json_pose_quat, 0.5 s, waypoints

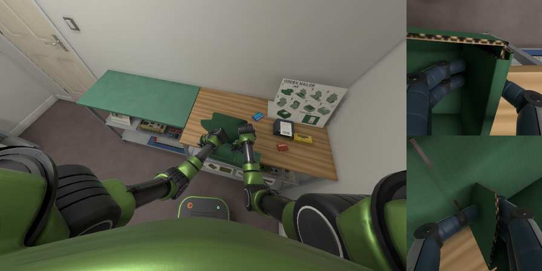R 507 -198 831, 18 26 -95, 57 76 32, 0, tips 0 -1 138, 12 13 150, -12 9 146. L 494 16 829, 2 6 -100, 26 96 7, 21, tips 0 20 143, 12 -18 144, -12 -19 144. Base. Camera 94 6 1702, 50 3 -87, 7 -100 0
{"right": {"position": [0.507, -0.198, 0.831], "rotation": [0.045, 0.313, 0.936, 0.155], "gripper": 0.000, "thumb": [0.000, -0.001, 0.138], "index": [0.012, 0.013, 0.150], "middle": [-0.012, 0.009, 0.146]}, "left": {"position": [0.494, 0.016, 0.829], "rotation": [0.005, 0.134, 0.990, 0.033], "gripper": 0.021, "thumb": [0.000, 0.020, 0.143], "index": [0.012, -0.018, 0.144], "middle": [-0.012, -0.019, 0.144]}, "base": [0.000, 0.000, 0.000]}

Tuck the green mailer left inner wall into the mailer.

{"right": {"position": [0.507, -0.197, 0.822], "rotation": [0.037, 0.312, 0.937, 0.153], "thumb": [0.000, 0.013, 0.131], "index": [0.012, -0.017, 0.134], "middle": [-0.012, -0.013, 0.135]}, "left": {"position": [0.497, 0.016, 0.828], "rotation": [-0.011, 0.135, 0.987, -0.087], "gripper": 0.000, "thumb": [0.000, -0.005, 0.132], "index": [0.012, -0.006, 0.140], "middle": [-0.012, -0.007, 0.140]}, "base": [0.000, 0.000, -0.001]}
